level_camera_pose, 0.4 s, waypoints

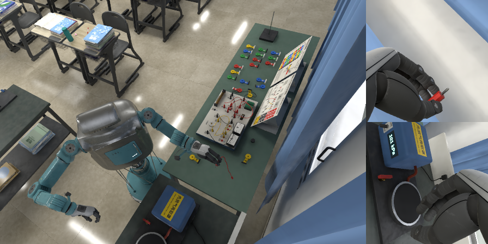R -643 1277 226, 2 94 -35, 100 0 6, 18, tips 15 30 124, 24 63 126, 6 63 126. L 36 1038 425, 70 58 -41, -51 81 28, 8, tips 16 -34 124, 24 -57 126, 7 -57 126. Base. Camera 1607, -10 84 53, 99 12 0
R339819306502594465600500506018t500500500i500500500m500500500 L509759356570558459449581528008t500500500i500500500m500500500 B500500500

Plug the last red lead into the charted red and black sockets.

R339814306502594466600500506018t499500500 L509754356570558459449581528000t500490497i499506498m500504498
